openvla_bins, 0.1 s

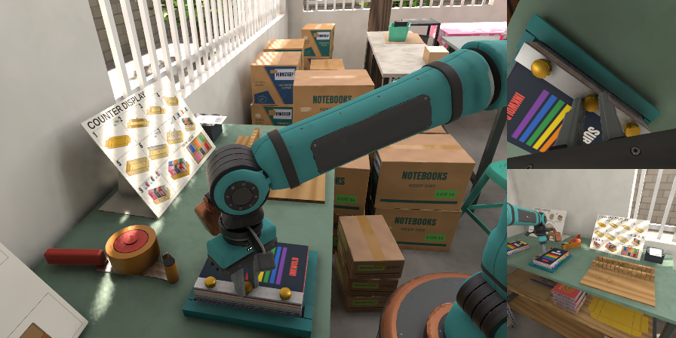R -12 207 597, 5 86 51, -79 35 -51, 19. Base. Camera 1369, -5 -86 -51

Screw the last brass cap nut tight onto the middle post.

128 128 128 131 164 149 30 128 128 128
